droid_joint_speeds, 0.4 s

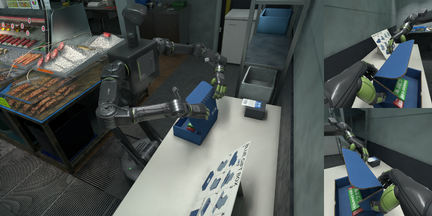R joints 81 54 -87 101 114 -39 0, 483 -94 200, -23 47 -85, 76 64 15, 47, tips 14 15 124, 21 77 125, 4 76 125, -13 77 122, -28 79 109. L joints 63 53 -62 100 104 -51 1, 484 113 199, -23 -47 -85, -75 65 -15, 47, tips 14 -15 125, 21 -77 125, 4 -76 126, -12 -77 122, -28 -79 109. Torso joints 438. Base. Camera 813 -859 870, -47 65 -60, 84 54 -7

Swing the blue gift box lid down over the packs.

[-0.05, 0.07, -0.03, 0.13, -0.08, 0.08, 0.05, 0.70, 0.000, 0.021, -0.003, -0.002, -0.013, -0.002, 0.000, -0.007, -0.003, 0.001, -0.015, 0.000, 0.000, -0.015, 0.000, -0.08, 0.08, -0.01, 0.12, -0.03, 0.07, 0.02, 0.68, 0.003, -0.006, -0.003, 0.000, 0.000, 0.000, 0.000, 0.000, 0.000, 0.000, 0.000, 0.000, 0.000, 0.000, 0.000, 0.000, 0.000, 0.000, 0.000]
